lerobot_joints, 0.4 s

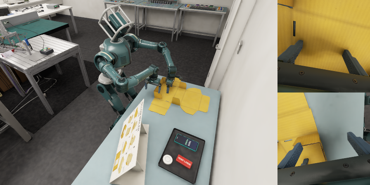R joints 87 34 -89 106 -93 90 -18, 431 -108 89, 1 0 -100, -100 1 -1, 110. L joints 87 14 -103 70 -88 76 -124, 536 59 15, 1 0 -100, 0 -100 0, 97. Torso joints 336. Base. Camera 780 -1046 926, -35 67 -66, 89 45 -1
{"right_j1.pos": 86.6, "right_j2.pos": 34.2, "right_j3.pos": -88.7, "right_j4.pos": 105.7, "right_j5.pos": -93.0, "right_j6.pos": 89.9, "right_j7.pos": -18.2, "right_grip.pos": 100, "left_j1.pos": 87.5, "left_j2.pos": 14.4, "left_j3.pos": -103.5, "left_j4.pos": 69.9, "left_j5.pos": -87.8, "left_j6.pos": 75.7, "left_j7.pos": -124.2, "left_grip.pos": 89, "t1.pos": 336.4, "forward.pos": 0.0, "left.pos": 0.0, "turn_left.pos": 0.0}

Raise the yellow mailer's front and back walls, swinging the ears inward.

{"right_j1.pos": 89.2, "right_j2.pos": 28.7, "right_j3.pos": -86.8, "right_j4.pos": 89.9, "right_j5.pos": -90.5, "right_j6.pos": 92.8, "right_j7.pos": -28.6, "right_grip.pos": 100, "left_j1.pos": 86.3, "left_j2.pos": 13.9, "left_j3.pos": -104.3, "left_j4.pos": 69.0, "left_j5.pos": -88.3, "left_j6.pos": 75.1, "left_j7.pos": -124.4, "left_grip.pos": 89, "t1.pos": 335.4, "forward.pos": -0.1, "left.pos": -0.1, "turn_left.pos": 0.0}
